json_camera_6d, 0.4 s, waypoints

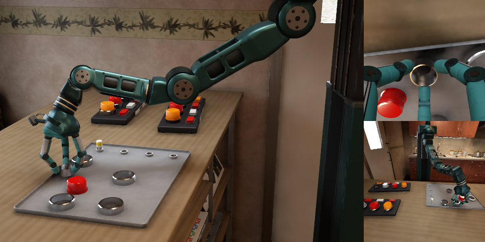R -316 121 1329, 1 95 31, 78 -20 60, 35, tips 0 -26 153, 21 12 153, -24 14 153. Base. Camera 1405, -1 -95 -31
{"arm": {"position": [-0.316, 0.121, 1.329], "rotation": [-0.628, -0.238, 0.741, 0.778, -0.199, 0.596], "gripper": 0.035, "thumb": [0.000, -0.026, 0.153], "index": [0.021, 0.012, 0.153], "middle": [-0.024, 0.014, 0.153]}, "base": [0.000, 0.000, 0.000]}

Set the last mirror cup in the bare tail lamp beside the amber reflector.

{"arm": {"position": [-0.298, 0.072, 1.352], "rotation": [-0.569, -0.255, 0.782, 0.822, -0.184, 0.539], "gripper": 0.019, "thumb": [0.000, -0.017, 0.149], "index": [0.009, 0.005, 0.147], "middle": [-0.013, 0.008, 0.147]}, "base": [0.000, 0.000, 0.000]}
